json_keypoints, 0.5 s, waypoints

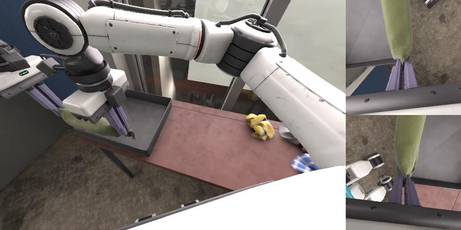R 380 80 978, 1 0 -100, 85 -52 1, 6. L 510 293 979, 1 -1 -100, -85 52 -2, 6. Base. Head -14 49. Camera 146 -19 1277, 64 -16 -75, -25 -97 0
{"right": {"points": [379.5, 80.6, 1097.9, 369.2, 87.1, 977.8, 391.6, 73.3, 978.0]}, "left": {"points": [508.8, 294.7, 1098.8, 499.1, 300.3, 978.6, 521.5, 286.5, 979.0]}, "base": [0.0, 0.0, 0.000], "head": [-0.248, 0.850]}

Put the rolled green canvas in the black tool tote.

{"right": {"points": [454.6, 25.0, 1051.4, 454.5, 25.1, 930.7, 476.8, 11.4, 933.6]}, "left": {"points": [585.0, 237.6, 1051.7, 584.5, 237.6, 931.0, 607.2, 223.6, 933.8]}, "base": [0.1, -0.1, 0.000], "head": [-0.249, 0.850]}
